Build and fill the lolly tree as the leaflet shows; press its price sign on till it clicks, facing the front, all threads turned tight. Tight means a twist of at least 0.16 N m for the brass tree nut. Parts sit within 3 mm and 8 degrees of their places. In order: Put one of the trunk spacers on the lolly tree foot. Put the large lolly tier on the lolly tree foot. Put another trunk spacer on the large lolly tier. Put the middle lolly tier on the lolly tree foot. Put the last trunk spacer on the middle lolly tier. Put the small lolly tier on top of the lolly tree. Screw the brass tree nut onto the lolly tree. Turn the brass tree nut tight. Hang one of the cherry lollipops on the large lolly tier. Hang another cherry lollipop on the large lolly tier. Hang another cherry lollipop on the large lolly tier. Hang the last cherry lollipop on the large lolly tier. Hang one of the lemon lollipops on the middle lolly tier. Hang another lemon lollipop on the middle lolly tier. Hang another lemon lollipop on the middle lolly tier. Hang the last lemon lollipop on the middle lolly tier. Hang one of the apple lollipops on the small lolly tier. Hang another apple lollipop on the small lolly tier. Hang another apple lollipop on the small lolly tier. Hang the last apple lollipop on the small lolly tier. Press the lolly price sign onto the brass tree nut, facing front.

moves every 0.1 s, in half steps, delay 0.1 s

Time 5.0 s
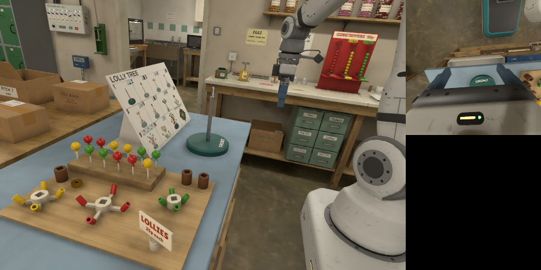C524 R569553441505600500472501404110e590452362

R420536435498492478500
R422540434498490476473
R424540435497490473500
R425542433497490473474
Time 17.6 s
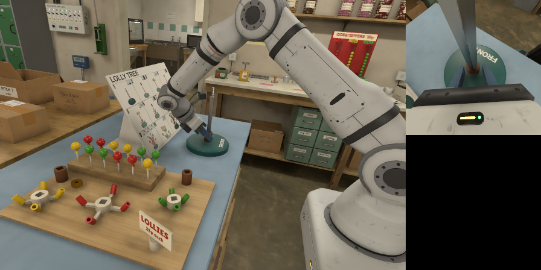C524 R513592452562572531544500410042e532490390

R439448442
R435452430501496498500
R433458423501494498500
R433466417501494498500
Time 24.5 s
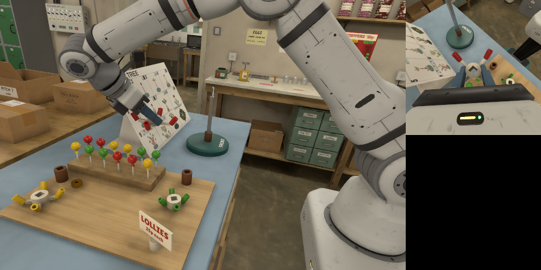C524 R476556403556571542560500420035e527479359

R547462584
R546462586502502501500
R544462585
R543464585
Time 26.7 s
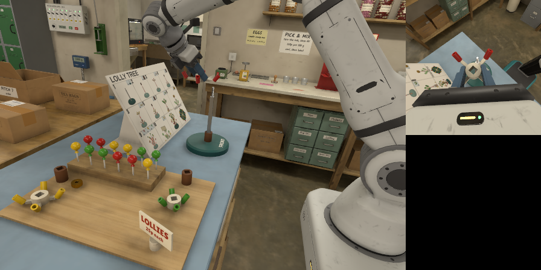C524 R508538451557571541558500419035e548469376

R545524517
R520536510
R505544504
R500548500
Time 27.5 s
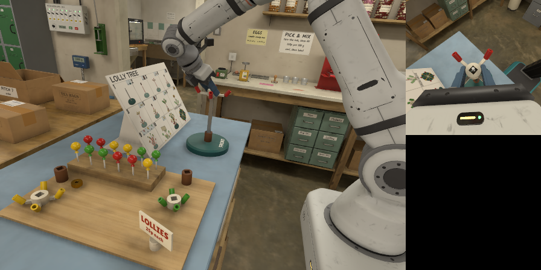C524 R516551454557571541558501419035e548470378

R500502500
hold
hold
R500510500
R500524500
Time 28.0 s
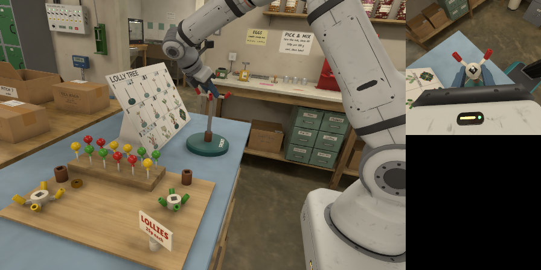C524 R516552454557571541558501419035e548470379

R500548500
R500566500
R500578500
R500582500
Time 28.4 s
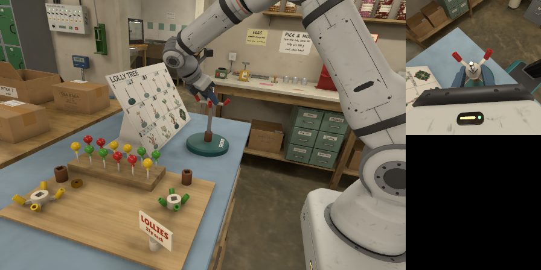C524 R516560454557571541558501419035e546472380

R500582500
R500582500
R500572500
R500558500
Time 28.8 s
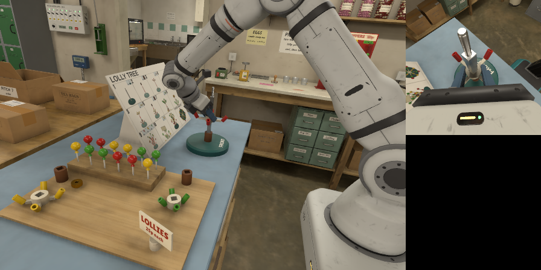C524 R516579454557571541558501418035e539480386

R500538500
R500522500
R500508500
hold
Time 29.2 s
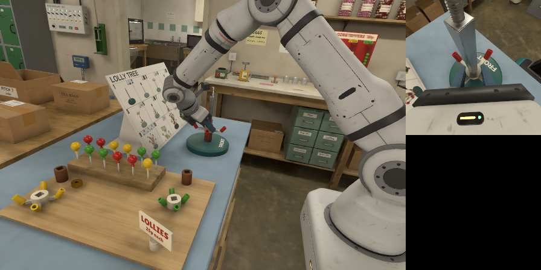C524 R516586454557571541558501419035e537483387

hold
R500500500500500500513
hold
hold
hold
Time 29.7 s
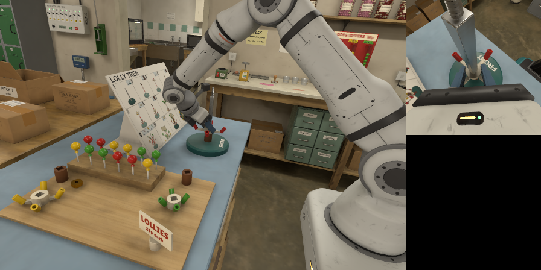C524 R516586454557571541558501419045e537483387

hold
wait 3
R495492496
R488484491
R477470481497496501500
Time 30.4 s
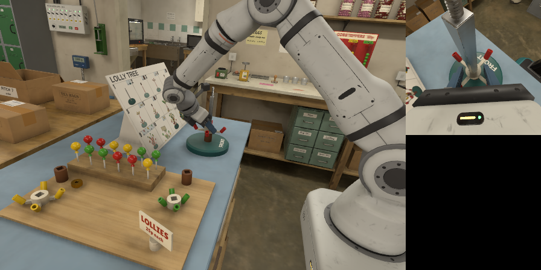C524 R515585454557571541558501419048e537482386

R468458471495492502500
R463448458492484503500
R462446447490478503500
R467454434490474505500
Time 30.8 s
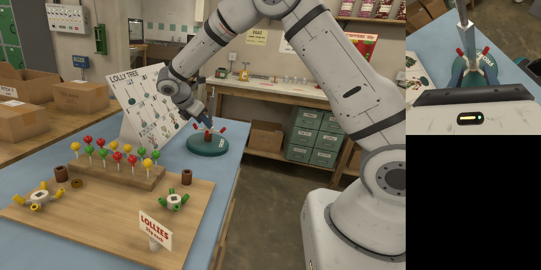C524 R509577447552574543564499423048e539476379

R473464425490470505500
R478480419489468506500
R481492416490468505496
R483506414490470505500
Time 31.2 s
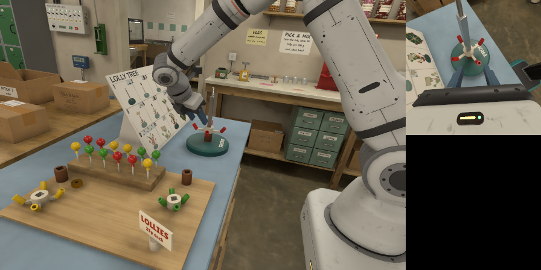C524 R503571432540579547579497438048e545468368

R484514413492468503495
R486524413492468505500
R488530414494468504500
R489534417494468504500
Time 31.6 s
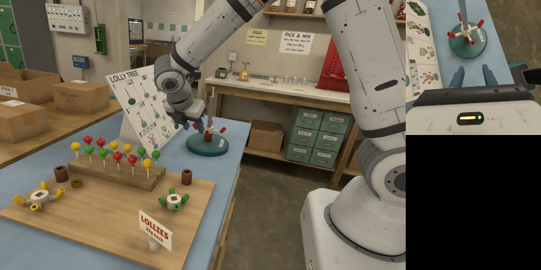C524 R500574415527582550590497457043e548464359

R488536418494466504500
R490536419496468505500
R493536422499468504500
R494530427499472504500
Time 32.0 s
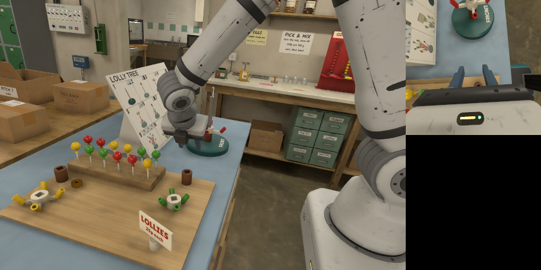C524 R498580401515584553597498476043e549462354

R495526436499474502500
R497520447499480502500
R499516457500486500500
R501510470499492502500
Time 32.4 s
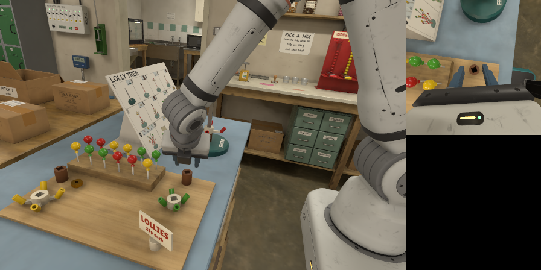C524 R497586388503584555600500494043e549462348

R500506483
R500502494500498500500
hold
hold
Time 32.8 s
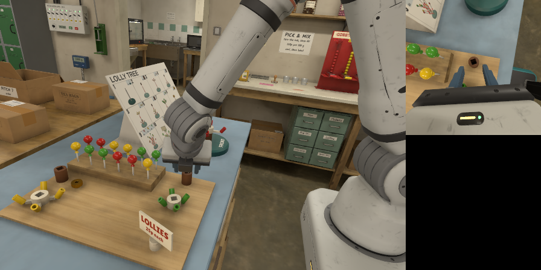C524 R497587383501584555600500498043e549462346

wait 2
R500508504
R503516510
R504528519
R503536525
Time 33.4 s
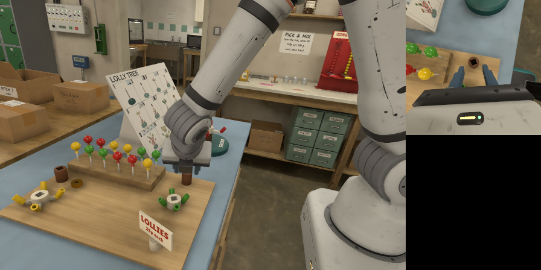C524 R497589385501584555600500499043e547463347

R503538527
R500534522
R500526517
R500516511
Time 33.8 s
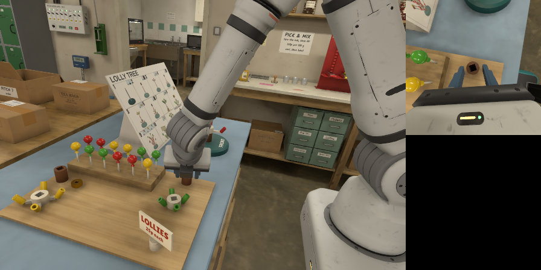C524 R498597389501584555600500498043e541467350

R500508504
hold
hold
R500500500500500500460
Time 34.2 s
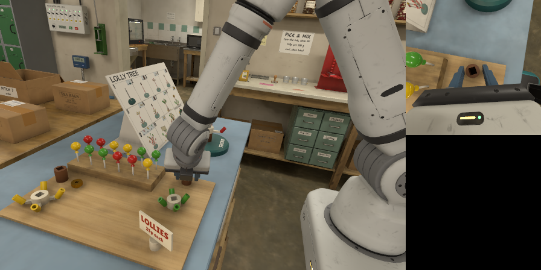C524 R498598390501584555600500498043e540468351

R500500500500500500460
R500498500500500500460
R500498500500500500467
hold
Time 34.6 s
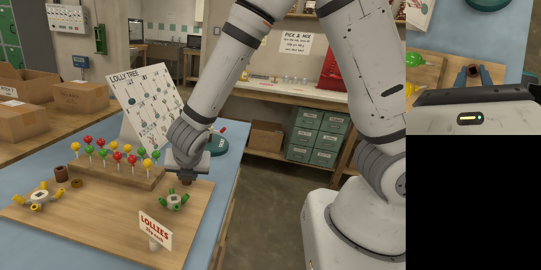C524 R498598390501584555600500498029e540467351

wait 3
R500492500
R499480502
R500458504
R502440511
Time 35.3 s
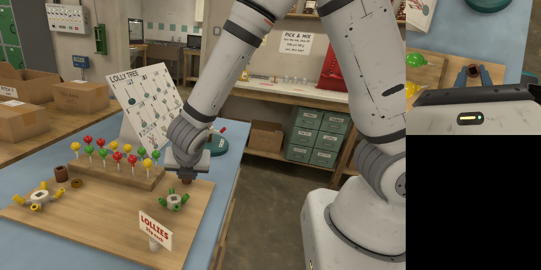C524 R497596391501584555600500498028e543465351

R506426524500502500500
R510422536500506500500
R512422547498510499500
R513426556498514499500
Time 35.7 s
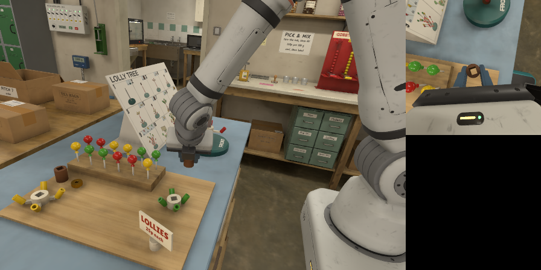C524 R499581396502584554600500496028e555459351

R514430563500516500500
R515434568500518500500
R517438568500518500500
R518438571500518500500
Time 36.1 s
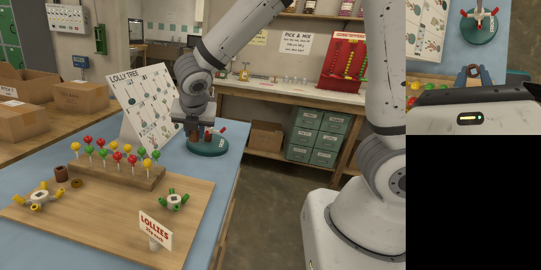C524 R501569406507585553599500487028e562457354

R518440571503516499500
R517440573503518499500
R517440573503518499500
R517440573502518501500
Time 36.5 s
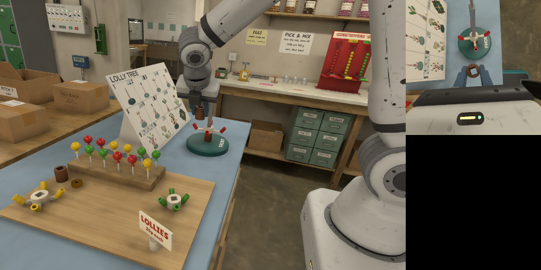C524 R505556422515584551596500473028e566456358

R519440569502516501500
R518442565503514499500
R516446560503512499500
R514452553503508499500
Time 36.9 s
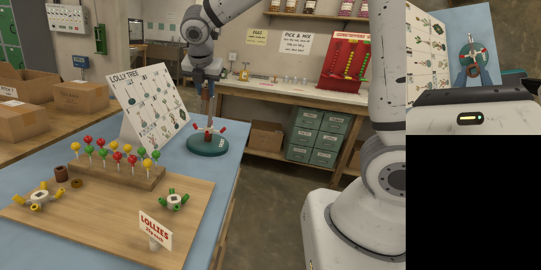C524 R509544436520584550593500463028e568456361

R511460543
R509468533
R506480524
R505488515
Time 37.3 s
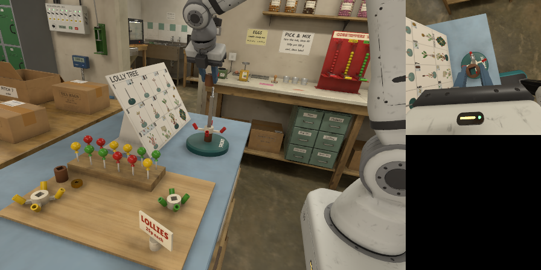C524 R511537444521584550592500461028e568456363

R502496507
hold
hold
R500500500
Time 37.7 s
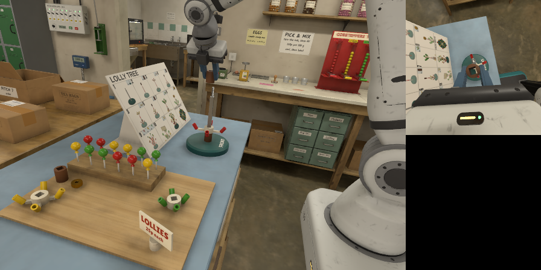C524 R511536445522584550592500461028e568456363

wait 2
R506502513500502500500
R513506528
R518514541500504500500
R522522545500504500500
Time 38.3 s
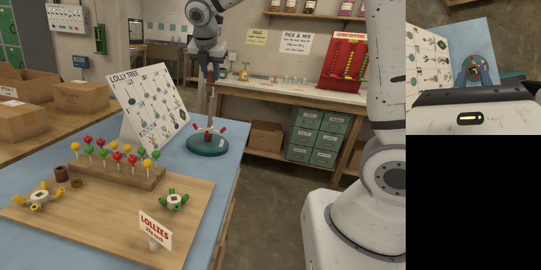C524 R513537449522584550592500460028e568457365

R514528531
R507532515
R501538503
R500544500
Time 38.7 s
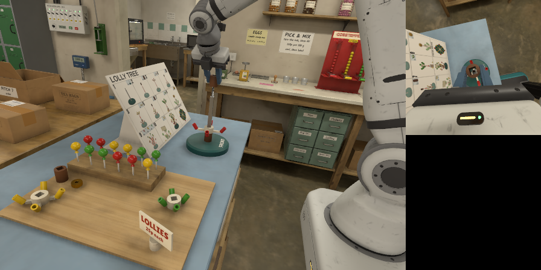C524 R515543454523584550591500458028e566458369

R500542500
R500534500
R500522500
R500512500
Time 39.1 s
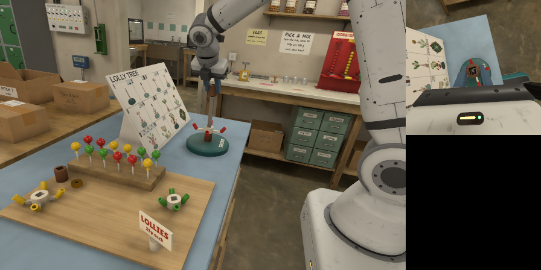C524 R515550454523584550591500458028e564460370

hold
hold
hold
R500512500
R502528501
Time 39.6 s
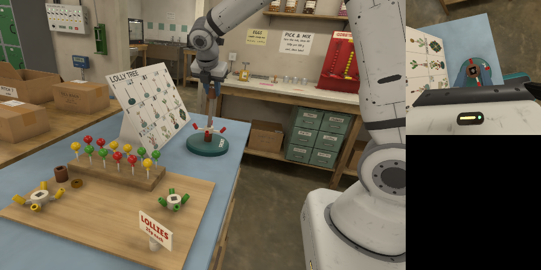C524 R515551454523584550591500458028e563460371

R502552501
R500572500
R500584500
R500588500
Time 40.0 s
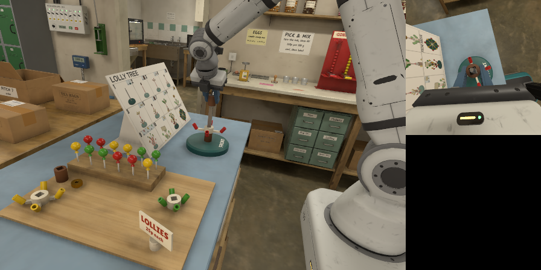C524 R515563454523584550591500458028e559463375

R500580500
R501568498
R501546498
R501526498
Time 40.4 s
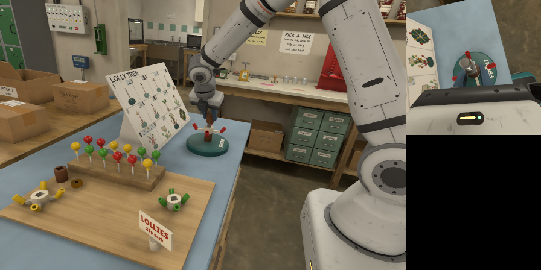C524 R515578454523584550591500458028e553468379

R500510500
hold
hold
R500502500500500500514
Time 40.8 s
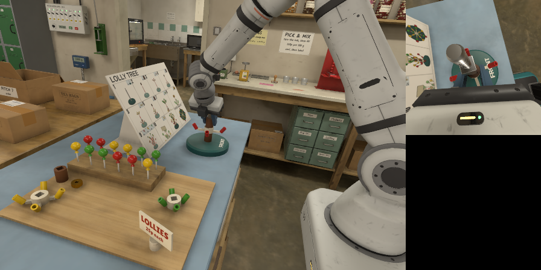C524 R515580454523583550591500458028e553468380

hold
hold
hold
hold
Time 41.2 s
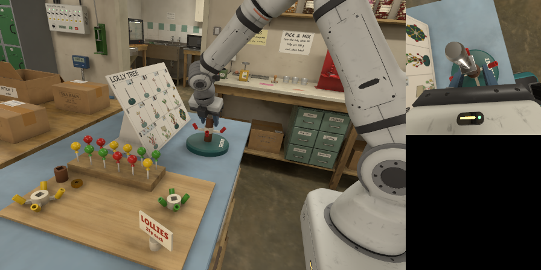C524 R515580454523583550591500458042e553468380

hold
R498490495
R495480490
R488464476498496499500
R478452462496492500500
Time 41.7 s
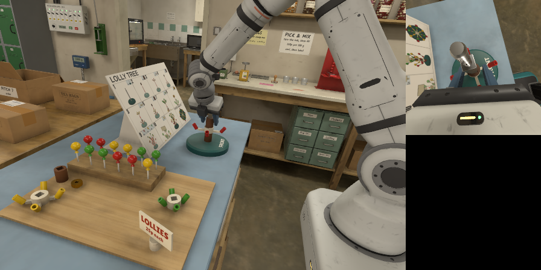C524 R515578453523584550591500458042e554466378

R463446445494482500500
R450450434492474499500
R435464424490466498500
R424476418490464498500
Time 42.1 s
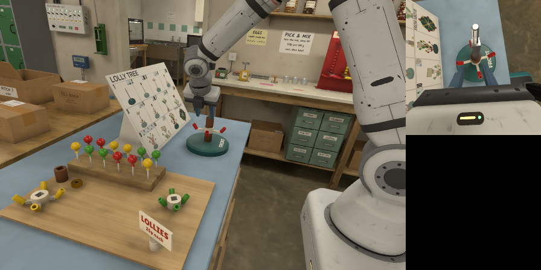C524 R507568442516586549596498471042e557462369

R419486415491462501500
R414492418491462501500
R413500420493460502500
R414504422495462502503
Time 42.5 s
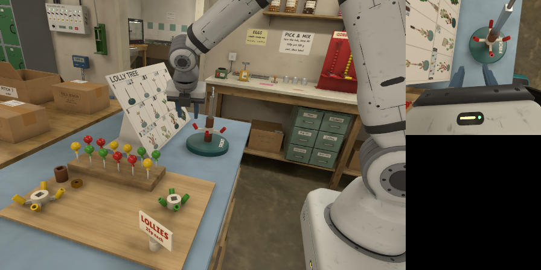C524 R490565425504589546600497497042e555461362

R417508426497462503500
R418508428497464503500
R419512431497464503500
R419514431497466503500
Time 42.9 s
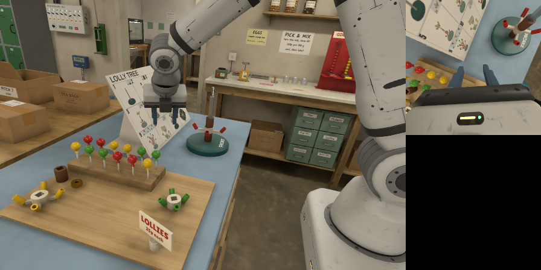C524 R473567410491590544597498523045e550463358

R421516431499466504500
R421518431498464506500
R421518431498464506503
R421520431499464504500
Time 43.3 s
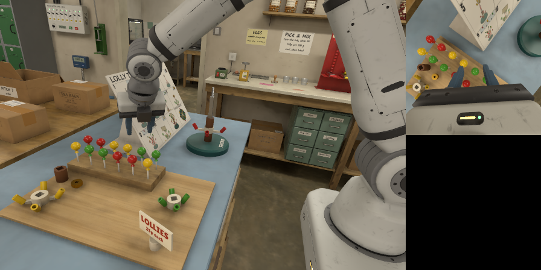C524 R457570397479590539589501546045e543466355

R418524428500464504500
R417528426500462504500
R418530424502462505500
R418532424504462506500
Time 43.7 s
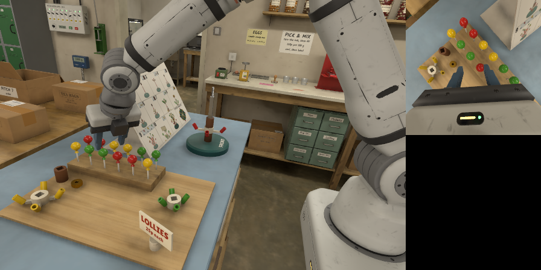C524 R441575382468589532574502567048e534472351

R420536424504462506500
R426538431506464507500
R436538439506468507500
R447534448506474507500
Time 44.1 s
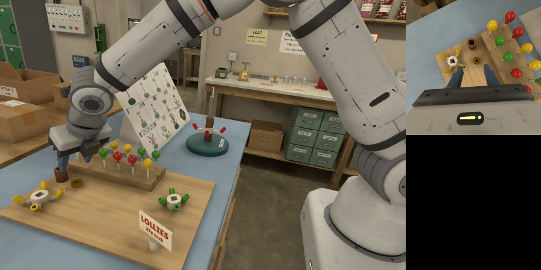C524 R425582368457586527555502583048e525479346

R457530460505478504500
R468526473505484504500
R479520483503488503500
R488512491
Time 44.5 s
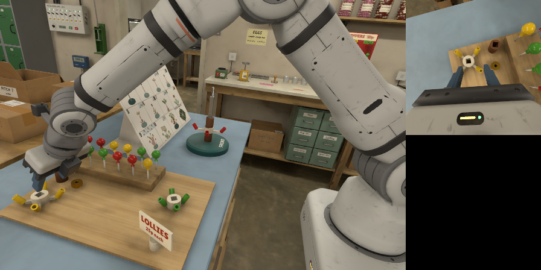C524 R417588361452584523543500590048e520485344

R495504496
hold
hold
hold
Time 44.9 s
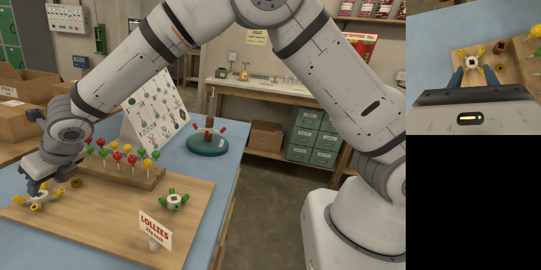C524 R416589360451584523542500591048e520485344

hold
R493512502
R484526502
R474540505
R471544508
R477538509
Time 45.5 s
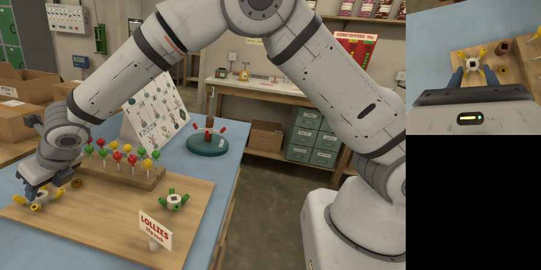C524 R413594360451584523542500591048e517489344

R485528507
R492512503
hold
hold
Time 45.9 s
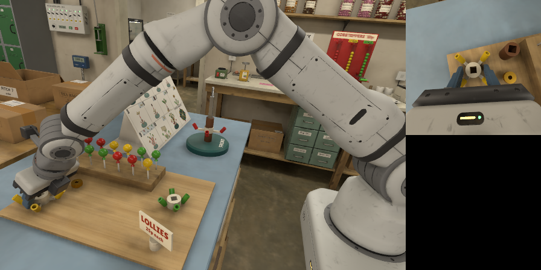C524 R409600362451584523542500591048e513495345

R502500501500498500460
R500500500500498500460
R500500500500500500460
R500500500500500500460
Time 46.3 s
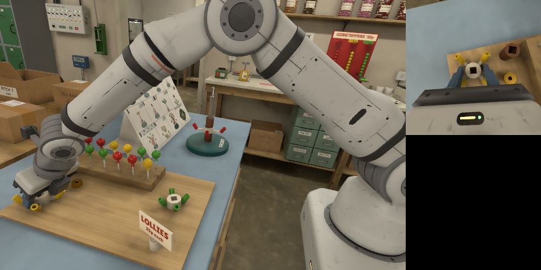C524 R409600362451584522541500591038e513495345

R500500500500500500462
hold
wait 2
R502490501
R502478501
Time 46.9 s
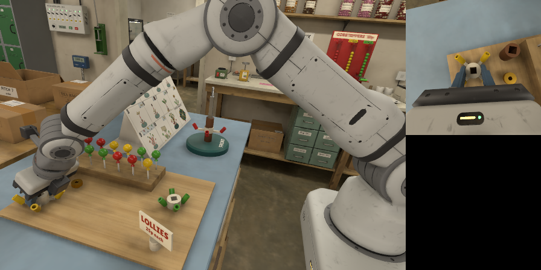C524 R409600362451584522541500591035e513495345

R507456505500502500500
R514438509500506500500
R530426522496512499500
R545424534495518496500
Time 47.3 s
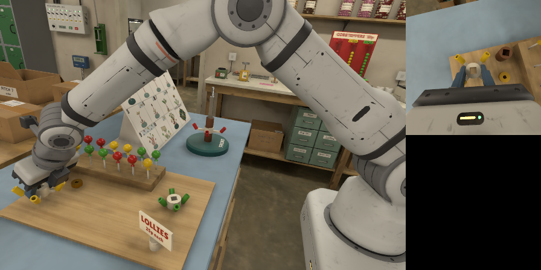C524 R411591363451584523544500590035e518488346

R558430546494524493500
R564436552494530493500
R570444557494532493500
R573448560496532494500
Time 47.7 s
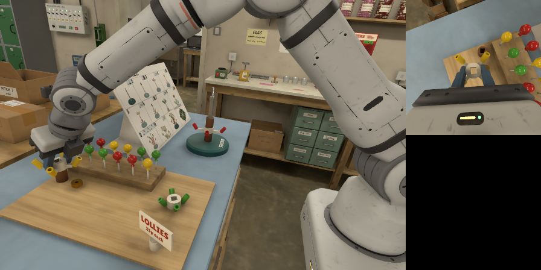C524 R423577372459587527559502581035e528477349

R576452563496532494500
R576456563496532494500
R578460566498534495500
R578462566500532496500
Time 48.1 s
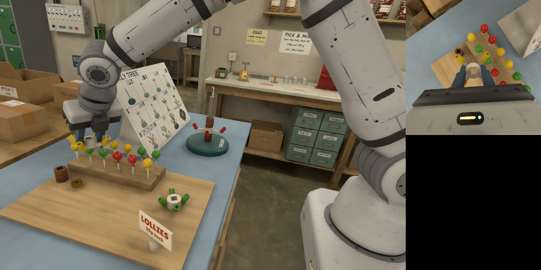C524 R438568384468589532575503566035e538469352

R579464567500532496500
R579466567500532496500
R579468567501534496500
R579468569501534496500
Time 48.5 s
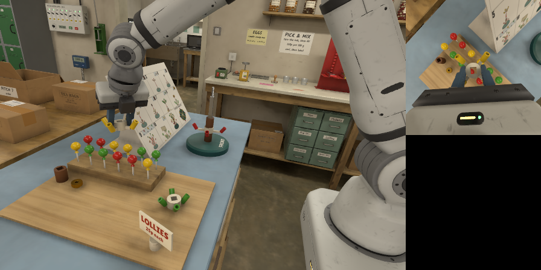C524 R454561398478590538588501548035e547464355

R579468569503532497500
R579468567503532499500
R579470567504532500500
R581470567504534500500
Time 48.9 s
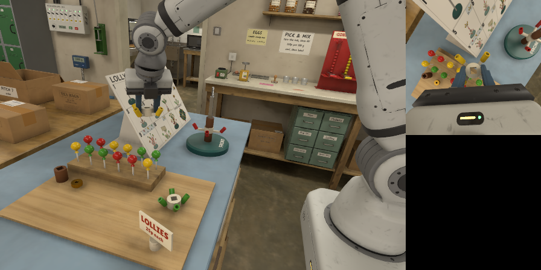C524 R470555411488589543596500527035e555460357

R581470569507532498500
R579468567507532498500
R580468565509532499500
R579466567508532501500
